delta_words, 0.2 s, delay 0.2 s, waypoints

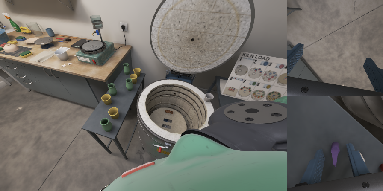R 641 718 327, 0 100 0, -57 1 82, 41. L -868 215 43, 0 100 0, -87 0 -50, 110. Base. Head -30 50. Camera 1267, 0 77 64, 100 0 0

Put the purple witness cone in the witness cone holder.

R right 2 down 13 away 1 tipaway 0 L right 0 tipaway 0 B500500500
